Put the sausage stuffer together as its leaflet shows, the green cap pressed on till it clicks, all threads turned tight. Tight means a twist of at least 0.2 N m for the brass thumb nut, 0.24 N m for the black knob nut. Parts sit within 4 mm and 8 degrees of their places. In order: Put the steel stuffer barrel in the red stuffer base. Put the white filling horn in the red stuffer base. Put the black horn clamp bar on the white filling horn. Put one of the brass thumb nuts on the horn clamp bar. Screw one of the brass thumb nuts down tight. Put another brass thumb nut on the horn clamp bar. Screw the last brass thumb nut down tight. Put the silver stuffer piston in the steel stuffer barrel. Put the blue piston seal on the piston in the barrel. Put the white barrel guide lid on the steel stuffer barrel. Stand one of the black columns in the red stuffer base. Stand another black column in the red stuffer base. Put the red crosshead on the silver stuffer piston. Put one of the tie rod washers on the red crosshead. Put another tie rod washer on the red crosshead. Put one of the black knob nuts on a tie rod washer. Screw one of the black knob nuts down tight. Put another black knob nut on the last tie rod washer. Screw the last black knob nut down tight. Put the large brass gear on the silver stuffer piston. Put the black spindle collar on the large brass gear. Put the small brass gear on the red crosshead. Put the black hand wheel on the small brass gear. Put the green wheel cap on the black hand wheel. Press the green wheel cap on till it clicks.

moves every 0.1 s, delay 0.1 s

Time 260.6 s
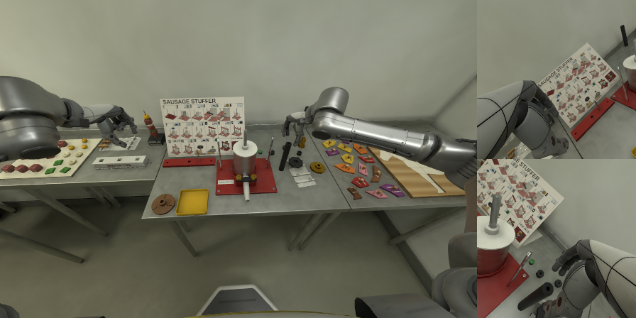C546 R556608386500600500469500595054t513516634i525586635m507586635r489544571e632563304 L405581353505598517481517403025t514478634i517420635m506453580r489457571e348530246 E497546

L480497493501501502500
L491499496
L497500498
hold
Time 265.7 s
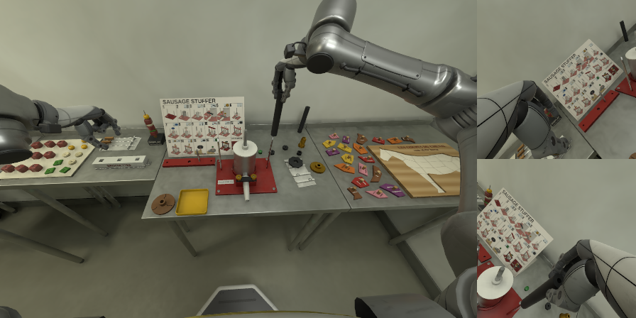C546 R537562385501600502469498595016t516534634i526566636m506566635r488547560e619540318 L400581352504598517480518404025t514478634i517420635m506453580r489457571e349526241 E497546

R502500499t501521493
Rt501521493
R501499499t501521493
Rt501521493
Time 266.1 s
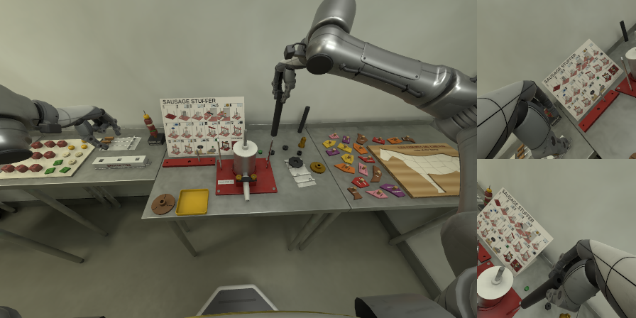C546 R537562385501600502469498595016t516534634i526566636m506566635r488547560e619540318 L400581352504598517480518404025t514478634i517420635m506453580r489457571e348526241 E497546

Rt501521493
Rt501521493
R500500498t501521493
Rt501521493
R500502498t501521493
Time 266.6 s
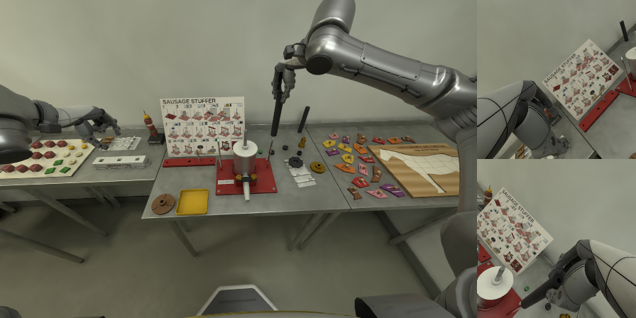C546 R537563385501600502469498595016t516534634i526566636m506566635r488547560e619540318 L400581352504598517480518404025t514478634i517420635m506453580r489457571e349526241 E497546

R501503498t501521493
R501504498t501521493
R501503499t501521493
R501504499t501521493
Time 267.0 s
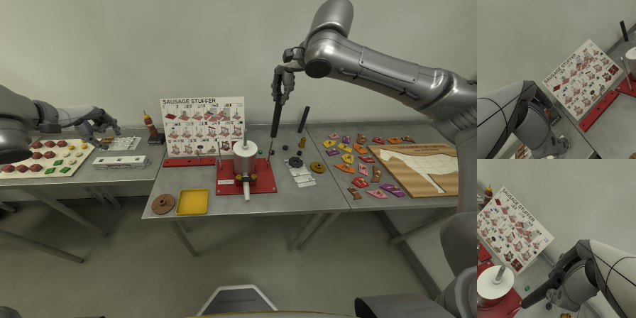C546 R537565385501600502469498595016t516534634i526566636m506566635r488547560e619541318 L400581352504598517480518404025t514478634i517420635m506453580r489457571e349526241 E497546

R501503499t501521493
Rt501521493m500491496
R501500498t501521493
Rt501521493
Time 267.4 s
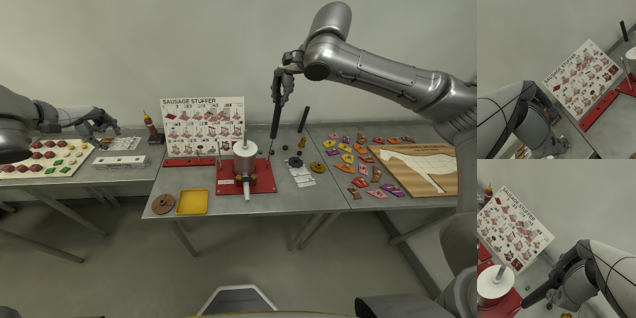C546 R537566385501600502469498595016t516534634i526566636m506566635r488547560e619542318 L400581352504598517480518404025t514478634i517420635m506453580r489457571e349526241 E497546

Rt501521493
Rt501521493
Rt501521493
R501498499t501521493i497487495
Rt501521493
R501498498t501521493
Rt501521493
Rt500521493
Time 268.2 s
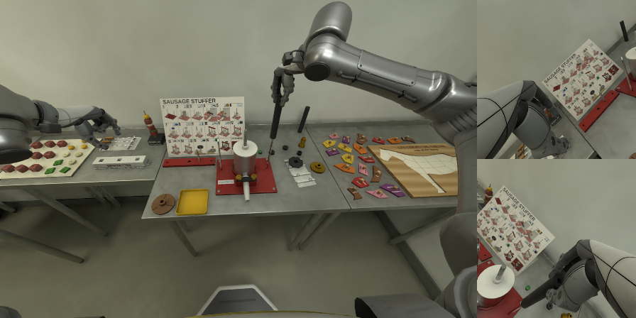C546 R537566385501600502469498595016t516533634i525566635m506566635r488547560e619542318 L400581352504598517480518404025t514478634i517420635m506453580r489457571e349526241 E497546

Rt500521493
R501505499t500521493
R501515499t500521493
R501523498t500521493
R501526498t500521493
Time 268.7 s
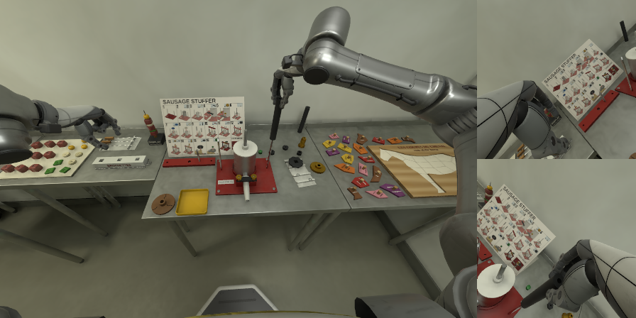C546 R537570385501600502469499595016t516533634i525566635m506566635r488547560e620545317 L400581352504598517480518404025t514478634i517420635m506453580r489457571e349526241 E497546

R502526499t500521493
R501526499t500521493
R501527498t500521493
R501528498500501501500t500521493
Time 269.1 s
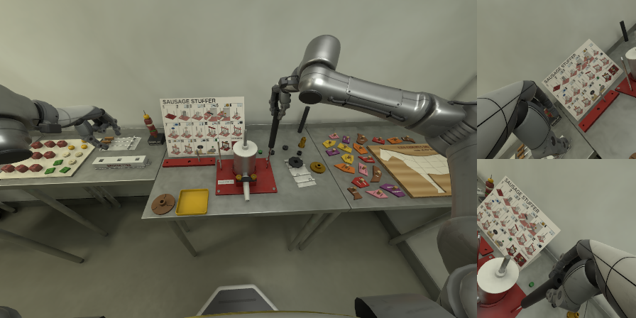C546 R537582385501600502469499595016t516533634i525566635m506566635r488547560e621552316 L400581352504598517480518404025t514478634i517420635m506453580r489457571e349526241 E497546

R501527499t500521493
R501527499t500521493e501513498
R501527498t500521493e499513499
R502526498t500521493
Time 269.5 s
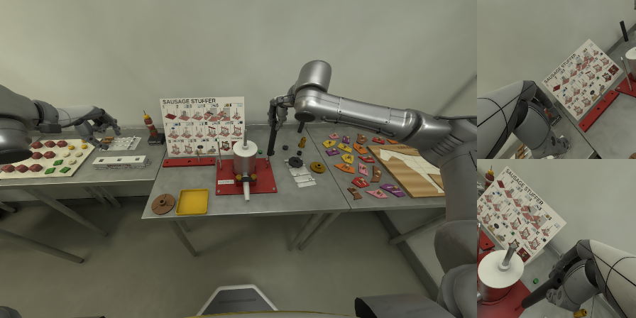C546 R537594385500600502470498595016t516533634i525566635m506566635r488547560e622558315 L400581352504598517480518404025t514478634i517420635m506453580r489457571e348526241 E497546

R502527499t500521493
R501527499t500521493
R501527499t500521493
R501527498t500521493
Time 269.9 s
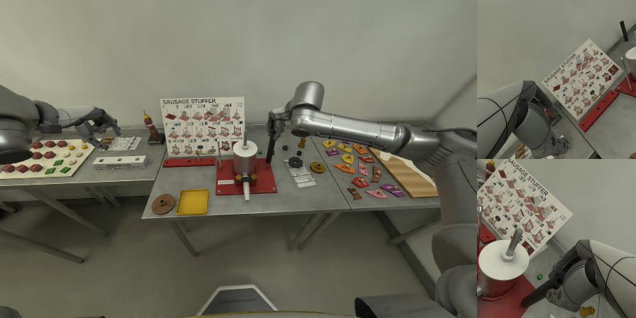C546 R537606385500600502470498595016t516533634i525566635m506566635r488547560e622566314 L400581352504598517480518404025t514478634i517420635m506453580r489457571e348526241 E497546

R501523498t499521493
R501516499t499521493
R501510499t499521493
Rt499521493
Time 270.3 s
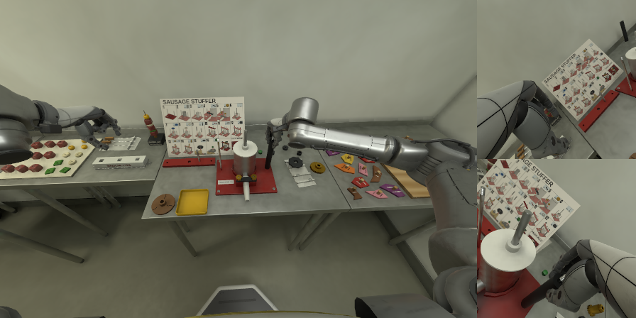C546 R537615385500600502470498595016t516533634i525566635m506566635r488547560e621571313 L400581352504598517480518404025t514478634i517420635m506453580r489457571e348526241 E497546

Rt499521493
Rt499521493
Rt499520493i498488496m500492497
Rt499510497i499494498m500496498
Rt500499500i499500500m500499500
Ri500501500m500501500
hold
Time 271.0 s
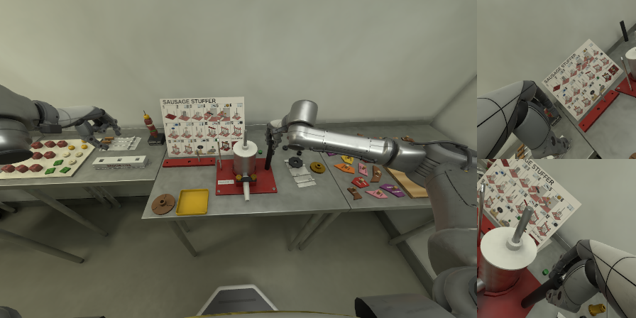C546 R537616385500600502470498595020t515531634i526568636m506567635r488547560e621571313 L400581352504598517480518404025t514478634i517420635m506453580r489457571e349526241 E497546

Rt500500499i500501500m500501500
Rt500499500i500501500m500502500
Rt499495500i499506500m500506500r500499501
Rt499491500i499511499m500512499r500498505
Rt499493500i500508500m500509500r501497507
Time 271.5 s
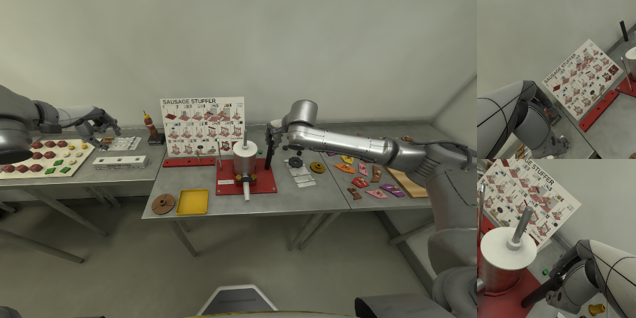C546 R537616385500600502470498595031t515526634i525574635m506574635r488546562e621571313 L400581352504598517480518404025t514478634i517420635m506453580r489457571e349526241 E497546

Rt500497500m500504500r501497507
Rr500499505
Rr500500504
hold
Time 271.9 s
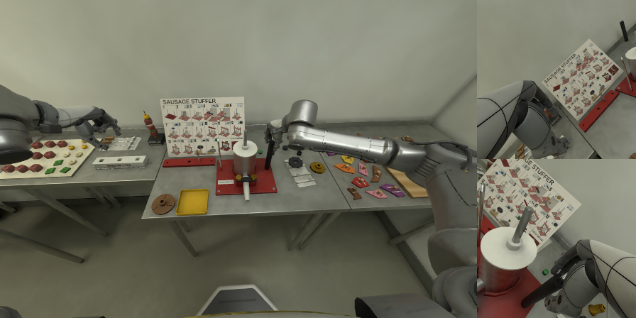C546 R537616385500600502470498595038t514523634i525578636m506578635r489543569e621571313 L400581352504598517480518404025t514478634i517420635m506453580r489457571e349526241 E497546

hold
R501492499
R501480499
R501465499
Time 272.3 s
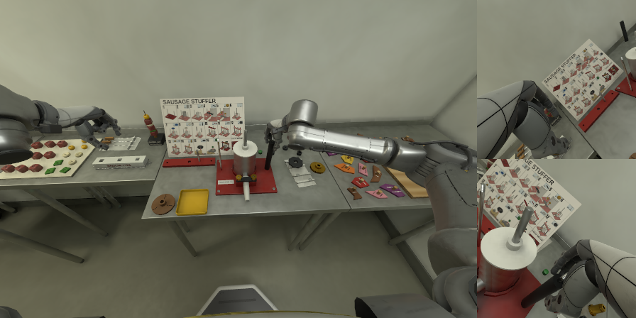C546 R537614385500600502470498595038t514523634i525578636m506578635r489544571e622569313 L400581352504598517480518404025t514478634i517420635m506453580r489457571e348526241 E497546

R501454499e501471506
R501449498
R500448498
R501454499
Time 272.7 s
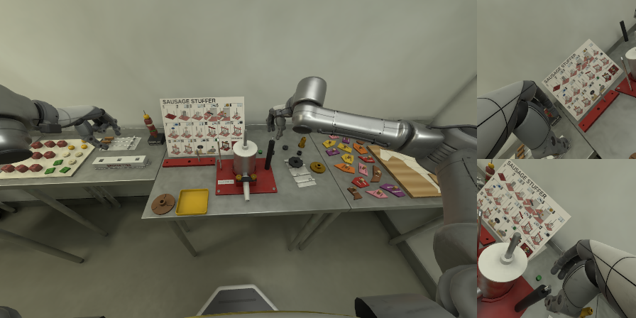C546 R537594385500600502470498595038t514523634i525578636m506578635r489544571e622557315 L400581352504598517480518404025t514478634i517420635m506453580r489457571e349526241 E497546

R501461500
R501474500
R501488499
hold
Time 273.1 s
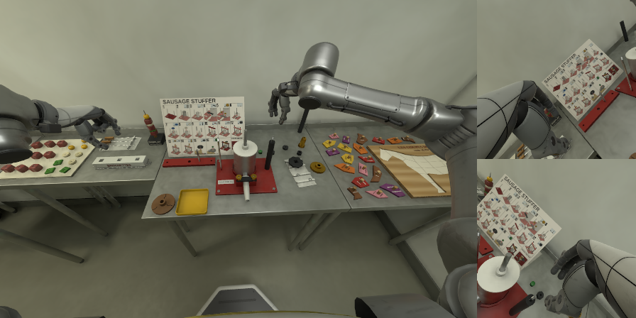C546 R537581385500600502470498595038t514523634i525578636m506578635r489544571e621551316 L400581352504598517480518404025t514478634i517420635m506453580r489457571e349526241 E497546

hold
hold
B504500500
B514500500
B525500500
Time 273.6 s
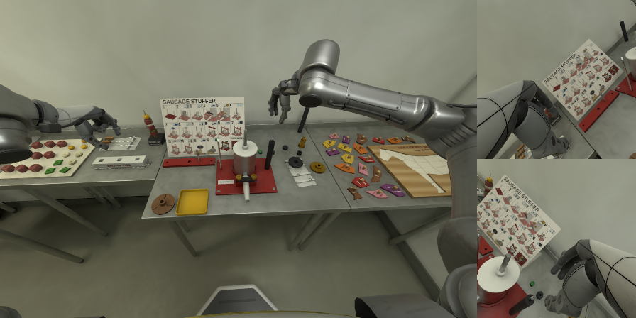C546 R537580385500600502470498595038t514523634i525578636m506578635r489544571e621551319 L400580352504598518480518404025t514478634i517420635m506453580r489457571e348526243 E497546

B530500500
B526500500
B515500500
hold
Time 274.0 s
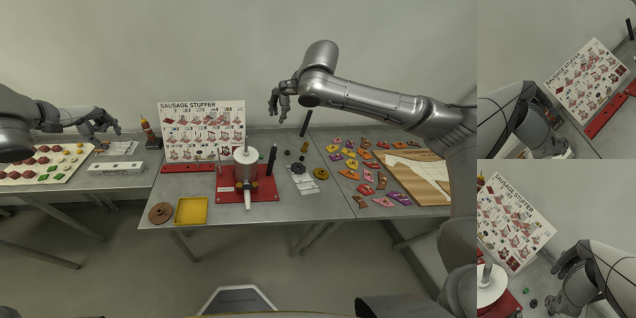C546 R537582385500600501470499595038t514523634i525578636m506578635r489544571e621550314 L400582351504599517480517404025t514478634i517420635m506453580r489457571e349526239 E497546

hold
hold
hold
hold
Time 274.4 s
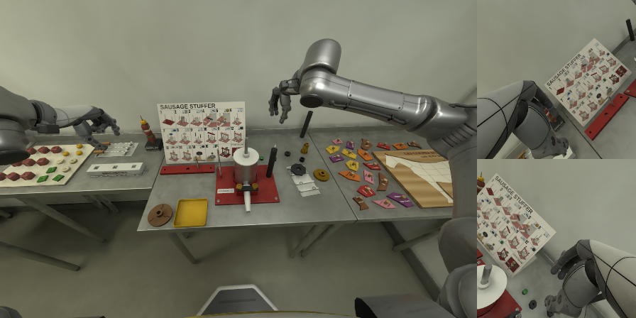C546 R537580385500600502470498595038t514523634i525578636m506578635r489544571e621551318 L400580352504598518480518404025t514478634i517420635m506453580r489457571e348526243 E497546

hold
hold
hold
hold
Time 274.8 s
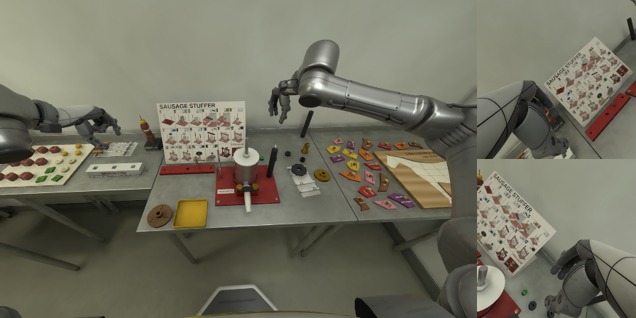C546 R537581385500600502470498595038t514523634i525578636m506578635r489544571e621551316 L400581351504598517480518404025t514478634i517420635m506453580r489457571e349526240 E497546

hold
R505493505500502500500t499497500i500503499m501503500
R510487511501505500500t499494500i500506499m501507500
R522493521503510500500t499493500i500507500m500508500
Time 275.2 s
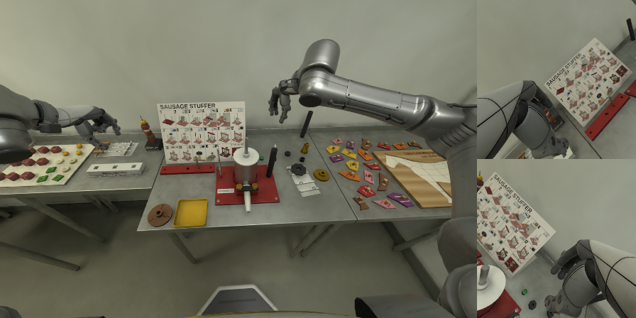C546 R538578386500600502472498596041t514522634i525579635m507579635r489544571e621549316 L400581352504598517480518404025t514478634i517420635m506453580r489457571e349526241 E497546

R533507530504515499500
R538514536504517499500
R538515538505517499500i500501500
R538516539505517499500
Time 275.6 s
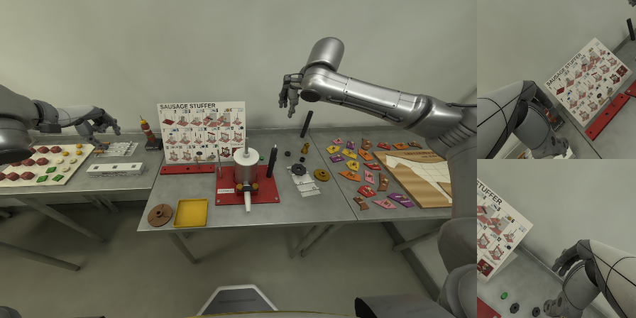C546 R551581400502600507493494600053t513516634i525585635m507586635r489544571e621553316 L400581352504598517480518404025t514478634i517420635m506453580r489457571e348526241 E497546

R538516538505518499500
R537515538505518498500e489508508
R537515538506518498500
R537515537506518498500
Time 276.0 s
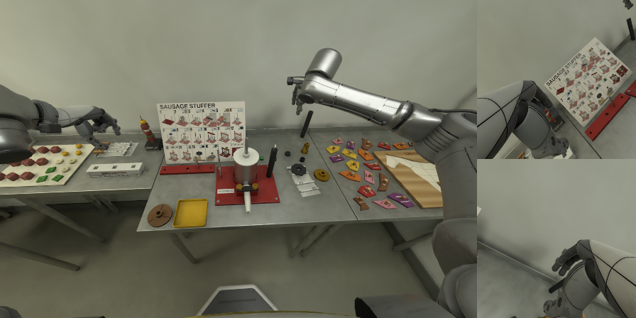C546 R567588417505599511518488598054t513516634i526586635m507586635r489544571e617556319 L400581351504598517480518404025t514478634i517420635m506453580r489457571e348526241 E497546

R538516538506518499500
R537515538506518499500
R537515538506518498500
R537514539506518498500
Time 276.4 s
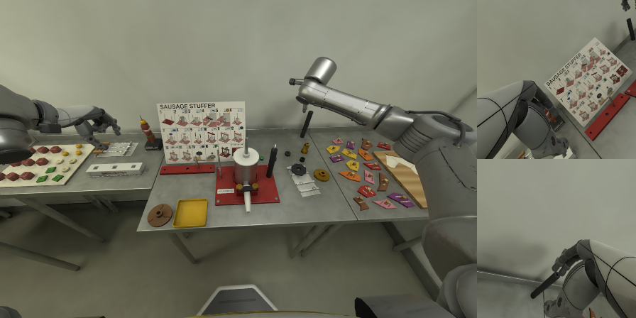C546 R585595436511598516546481587054t513516634i526586635m507586635r489544571e608561325 L400581351504598517480518404025t514478634i517420635m506453580r489457571e348526241 E497546

R536515538505517498500
R532517533505515498500
R526518526505512498500
R515518514504508498500
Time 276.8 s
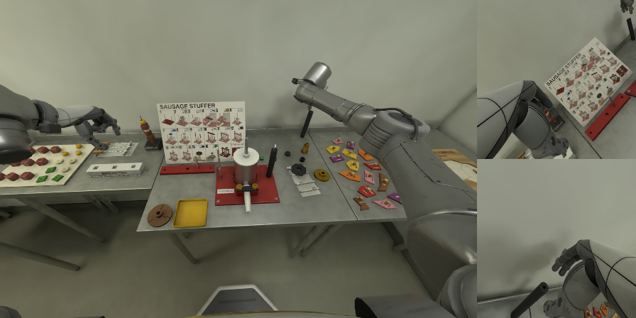C546 R599603451516597518563476574054t513516634i526586635m507586635r489544571e588563333 L400581351504598517480518404025t514478634i517420635m506453580r489457571e349526240 E497546

R505517503
R501510498
R501504497
hold
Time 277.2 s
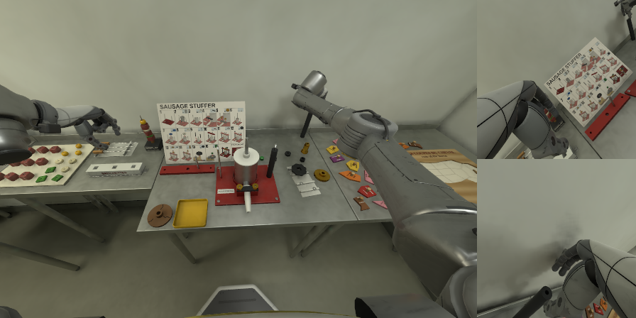C546 R601608452517597519565474572054t513516634i526586635m507586635r489544571e583566334 L400581351504598517480518404025t514478634i517420635m506453580r489457571e349525240 E497546

hold
hold
hold
hold
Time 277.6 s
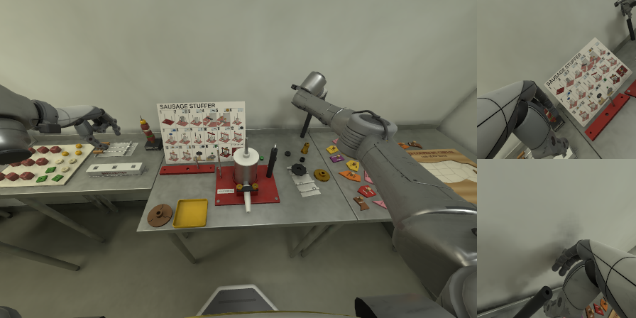C546 R601608452518597519565474571054t513516634i526586635m507586635r489544571e583566334 L400581351504598517480518404025t514478634i517420635m506453580r489457571e349526240 E497546

R500499496
hold
hold
hold
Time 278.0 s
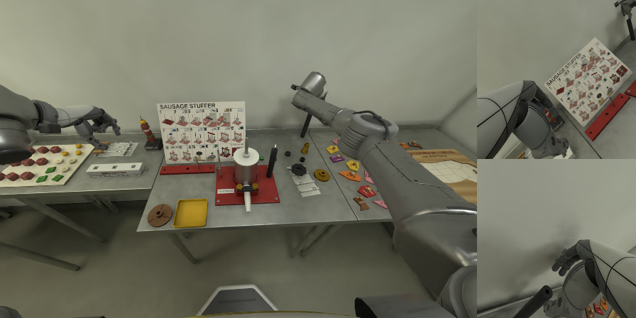C546 R600608452518596519565474571054t513516634i526586635m507586635r489544571e584566334 L400581351504598517480518404025t514478634i517420635m506453580r489457571e349526240 E497546

R500511496t501504500i500497500m500497500
R500522496500499501500t501507500i500493500m500493500
R501525496t502510500i500490500m500490500
R501519497t502510500i500489500m500490500e489508502
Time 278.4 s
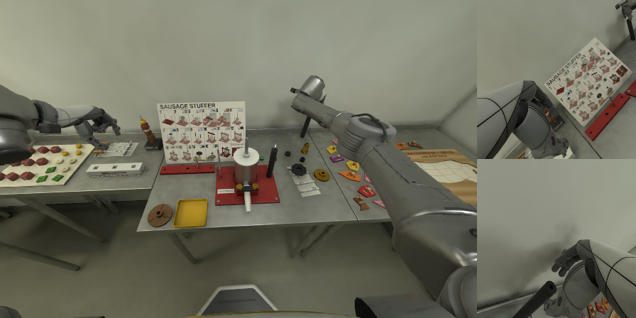C546 R600615452517597519564474572041t514522634i526579635m506580635r489544571e583570334 L400581351504598517480518404025t514478634i517420635m506453580r489457571e349526241 E497546

R501511497t501509500i500489500m500490500e490503502
Rt501509500i500489500m500489500
Rt501509500i500495500m500493500
R501499496t500498500i500497500m500495500
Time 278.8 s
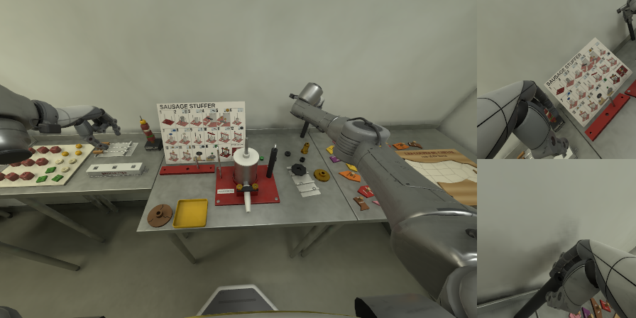C546 R600618452517597519564474572021t515531634i526568636m507568635r489544571e582570333 L400581351504598517480518404025t514478634i517420635m506453580r489457571e349526240 E497546

Rt500503499i499497499m500498499
R501500497t501512496i499492497m500494497r500500497
Rt502520494i499491497m500493496
Rt502519494r500500497
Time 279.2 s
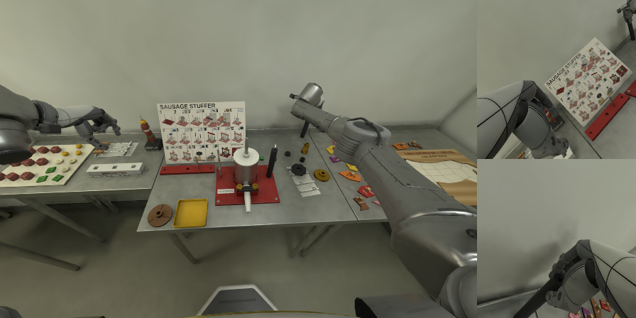C546 R600618452517597519564474572019t515531634i526566635m507567635r489544569e582571334 L400581351504598517480518404025t514478634i517420635m506453580r489457571e349526241 E497546

Rt502520494i498490497m500492497r500500497
Rt502519494r500500497
Rt502519494r500500497
Rt502519495r500501497
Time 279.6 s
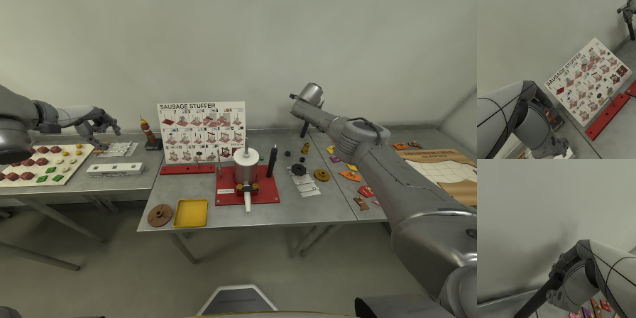C546 R600619452517597519564475572018t516532634i526567635m507567635r489544566e582571333 L400581351504598517480518404025t514478634i517420635m506453580r489457571e349526241 E497546

R500497497t502519494r500501497
R498487496t502519494r500501497
R493477493500498500500t502519494
R480474483500493500500t502520493i498489496m499491496r500501498e532499490
